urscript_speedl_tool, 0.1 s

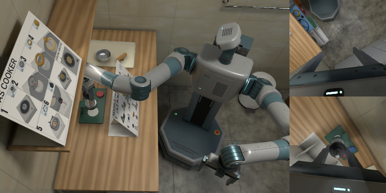R -294 1282 837, 0 100 0, -69 0 73, 65. L 361 1158 327, 0 100 0, 89 0 -45, 128. Base. Camera 1505, 3 84 54, 100 -4 0

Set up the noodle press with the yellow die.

speedl(in_tool([0.004, -0.003, 0.001, 0.02, 0.03, 1.98]), a=5) # right
rq_move(142) # right
speedl(in_tool([0.000, 0.000, 0.000, 0.00, 0.00, 0.00]), a=5) # left
rq_move(0) # left
set_base([0.000, 0.000, 0.00])
